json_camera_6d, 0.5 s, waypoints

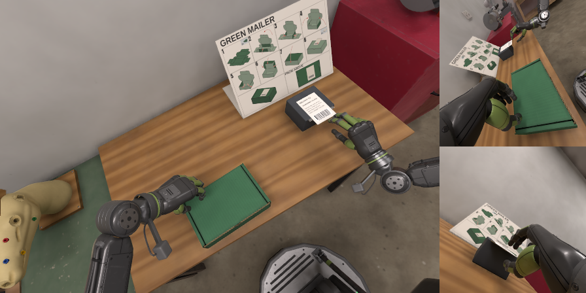R 373 -66 705, -33 -45 83, -37 -75 -55, 32, tips 15 24 124, 23 70 125, 6 71 125, -10 40 66, -22 39 59. L -72 154 605, 21 42 88, -69 71 -18, 30, tips 15 -24 124, 21 -69 125, 4 -69 125, -13 -70 122, -27 -72 109. Base. Camera 729, -17 -45 -88
{"right": {"position": [0.373, -0.066, 0.705], "rotation": [-0.872, 0.484, -0.079, -0.366, -0.749, -0.552], "gripper": 0.032, "thumb": [0.015, 0.024, 0.124], "index": [0.023, 0.070, 0.125], "middle": [0.006, 0.071, 0.125], "ring": [-0.010, 0.040, 0.066], "little": [-0.022, 0.039, 0.059]}, "left": {"position": [-0.072, 0.154, 0.605], "rotation": [0.698, 0.571, -0.433, -0.686, 0.706, -0.176], "gripper": 0.030, "thumb": [0.015, -0.024, 0.124], "index": [0.021, -0.069, 0.125], "middle": [0.004, -0.069, 0.125], "ring": [-0.013, -0.070, 0.122], "little": [-0.027, -0.072, 0.109]}, "base": [0.000, 0.000, 0.000]}

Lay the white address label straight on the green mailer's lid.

{"right": {"position": [0.361, -0.082, 0.715], "rotation": [-0.872, 0.484, -0.079, -0.366, -0.749, -0.552], "gripper": 0.023, "thumb": [0.015, 0.029, 0.124], "index": [0.023, 0.066, 0.125], "middle": [0.006, 0.066, 0.125], "ring": [-0.010, 0.040, 0.066], "little": [-0.022, 0.039, 0.060]}, "left": {"position": [-0.072, 0.154, 0.605], "rotation": [0.698, 0.570, -0.433, -0.686, 0.706, -0.176], "gripper": 0.030, "thumb": [0.015, -0.025, 0.125], "index": [0.021, -0.069, 0.125], "middle": [0.004, -0.070, 0.125], "ring": [-0.013, -0.070, 0.122], "little": [-0.027, -0.072, 0.109]}, "base": [0.000, 0.000, 0.000]}
